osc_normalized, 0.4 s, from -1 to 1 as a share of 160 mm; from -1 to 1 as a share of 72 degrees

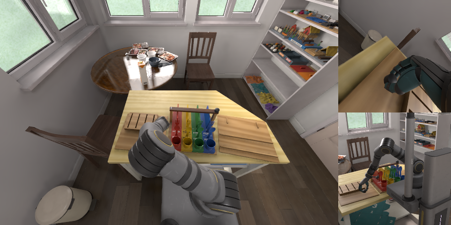R 336 302 59, 0 0 -100, 6 100 0, 22, tips 13 21 104, 17 56 105, 3 55 105. Base. Head 0 52. Camera 15 160 751, 62 0 -78, 0 -100 0

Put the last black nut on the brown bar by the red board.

[0.359, -0.231, 0.298, 0.000, 0.001, 0.075, 0.82, 0.000, 0.000, 0.000, 0.000, 0.000, 0.000, 0.000, 0.000, 0.000, 0.000, 0.000, 0.000, 0.000, 0.000]
